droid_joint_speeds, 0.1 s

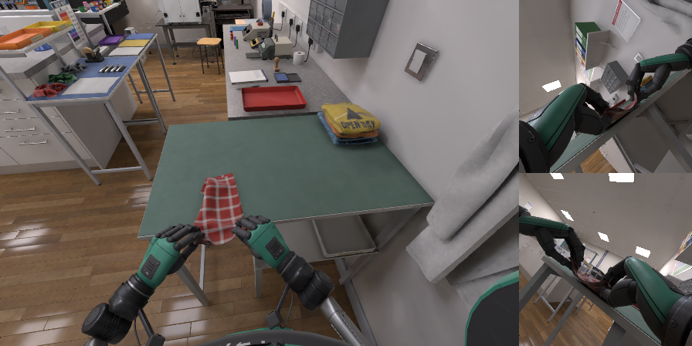R joints -26 12 -20 109 136 -25 -136, 359 5 925, 66 56 -50, 38 32 87, 0, tips 16 43 123, 22 55 125, 4 53 124, -13 49 122, -28 51 109. L joints -32 15 -2 111 131 -41 -121, 351 105 930, 65 -59 -49, -36 33 -87, 0, tips 15 -42 122, 20 -57 124, 4 -57 124, -13 -53 122, -28 -55 109. Torso joints 364. Base. Head -8 45. Camera 92 -11 1423, 68 -10 -72, -14 -99 0

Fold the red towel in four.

[0.34, 0.70, -0.38, 0.38, -0.02, 0.81, 0.55, 1.00, 0.000, 0.000, 0.000, 0.000, 0.000, 0.000, 0.000, 0.000, 0.000, 0.000, 0.000, 0.000, 0.000, 0.000, 0.000, 0.12, 0.51, -0.17, 0.34, -0.30, 0.58, 0.63, 1.00, 0.000, 0.000, 0.000, 0.000, 0.000, 0.000, 0.000, 0.000, 0.000, 0.000, 0.000, 0.000, 0.000, 0.000, 0.000, 0.002, 0.000, 0.000, 0.00, 0.00, 0.00]
